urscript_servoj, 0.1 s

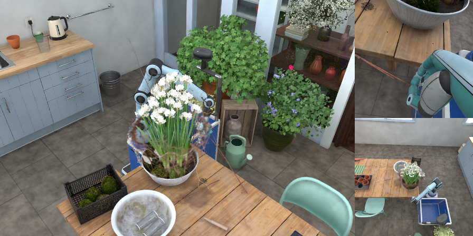R joints -125 5 9 113 -22 61 158, 20 462 838, -27 31 -91, 91 -23 -35, 0, tips 21 46 128, 23 61 130, 8 53 76, -12 50 68, -26 49 62. Camera 1387 1599 2360, -54 -58 -61, -73 69 0
servoj([-2.1872, 0.0818, 0.1616, 1.9664, -0.3879, 1.0706, 2.7596])
rq_move(255)
set_thumb([0.021, 0.046, 0.128])
set_index([0.023, 0.061, 0.130])
set_middle([0.008, 0.053, 0.076])
set_ring([-0.012, 0.050, 0.068])
set_little([-0.026, 0.049, 0.062])

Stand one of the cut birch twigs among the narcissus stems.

servoj([-2.1907, 0.0791, 0.1481, 1.9460, -0.3802, 1.1065, 2.7467])
set_thumb([0.024, 0.064, 0.117])
set_index([0.027, 0.044, 0.117])
set_middle([0.008, 0.053, 0.075])
set_ring([-0.012, 0.051, 0.068])
set_little([-0.025, 0.049, 0.061])
